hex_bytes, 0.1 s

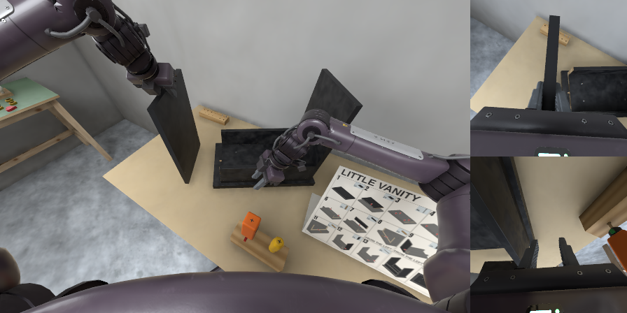R 79 511 303, -42 91 -3, 6 -1 -100, 36. L -215 262 486, 5 82 57, 100 0 -8, 18. Base. Head 0 50. Camera 1431, 0 77 64, 100 0 0

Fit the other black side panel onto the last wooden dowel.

800800800800800800AB3800800800800800800FFF7F57EA7DC800800
